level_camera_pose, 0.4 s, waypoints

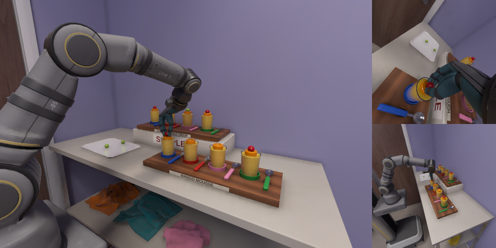R -73 171 636, 0 100 0, -69 0 72, 12, tips 13 26 105, 20 50 105, 6 50 106. Base. Camera 283, 0 21 98, 100 0 0
R482543409500600500431500572012t500500500i500500500m500500500 B500500500

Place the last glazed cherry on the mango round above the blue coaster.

R482543409500600500431500572014t500499500i500501500m500501500
